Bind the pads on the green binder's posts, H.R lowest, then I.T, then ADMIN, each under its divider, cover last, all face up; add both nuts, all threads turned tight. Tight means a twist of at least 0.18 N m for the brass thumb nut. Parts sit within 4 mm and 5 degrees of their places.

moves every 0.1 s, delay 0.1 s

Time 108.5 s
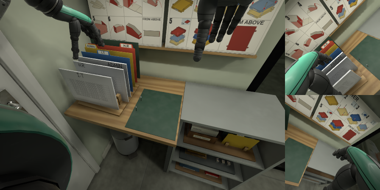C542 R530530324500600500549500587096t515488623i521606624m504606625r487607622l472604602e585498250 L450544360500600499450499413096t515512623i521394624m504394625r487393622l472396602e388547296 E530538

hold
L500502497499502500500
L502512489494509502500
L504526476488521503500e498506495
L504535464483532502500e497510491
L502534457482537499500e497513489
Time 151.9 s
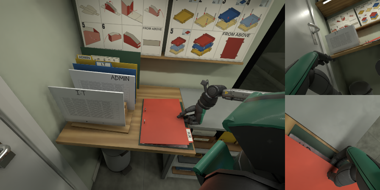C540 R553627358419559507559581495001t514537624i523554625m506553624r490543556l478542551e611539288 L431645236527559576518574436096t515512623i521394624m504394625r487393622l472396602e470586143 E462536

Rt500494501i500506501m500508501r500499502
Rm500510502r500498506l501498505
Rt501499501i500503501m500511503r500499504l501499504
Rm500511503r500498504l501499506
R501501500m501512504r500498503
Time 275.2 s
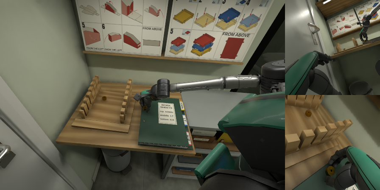C540 R507624372500600500458500591028t515526624i524568625m506569625r490540566l478539559e590541318 L430645236527559576518574436096t515512623i521394624m504394625r487393622l472396602e470586143 E462536

Rt499500500i500495500m500496500
Rt500499500i500496500m500496500r500500501l500500501
Ri500495500m500496500
Ri500497500m500496501
Rt501504499i500500499m500501500
Rt501513497i499497498m500498498r500500498l501500498
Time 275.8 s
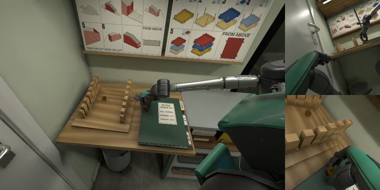C540 R507624372500600500458500591021t515525624i524561625m506562625r490540566l478539560e590541318 L430645236527559576518574436096t515512623i521394624m504394625r487393622l472396602e470586143 E462536

Rt502520495i499493498m500494497r500500497
R500500500500510500500t502521494i499492498m500493497r500500497l501500497
R500500501499531500500t503521494i498490497m500494498r500500497
R500500501500549500500r500500497l501500498e471500522
R500500501500557500500t503522493i498488496m499492497r500500497l500500498
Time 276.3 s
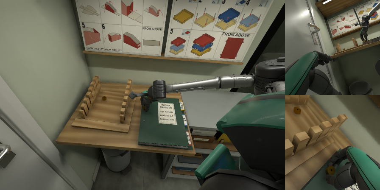C540 R507625372500600499484501599017t514529624i524561625m507560624r490540562l479539557e587541320 L430645236527559576518574436096t515512623i521394624m504394625r487393622l472396602e469586144 E462536

R500499501500559500500r500500497l500500498
R500500500500559500500r500500497l500500498
R500500500500559499500
R500499500500558499500t506523492m500493497r500501498l500501498
R499499500499558499500e459508511
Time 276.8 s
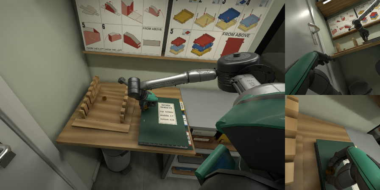C540 R508625372499600500576501565016t513529624i524560625m506560624r490540559l479540553e567544332 L430645236527559576518574436096t515512623i521394624m504394625r487393622l472396602e470586144 E462536

R499499500499558499500
R499499500500559499500t506522493r499501499l500501499
R499499500500559500500
R499499500500558500500
R499499500499558500500r500501499l500501499
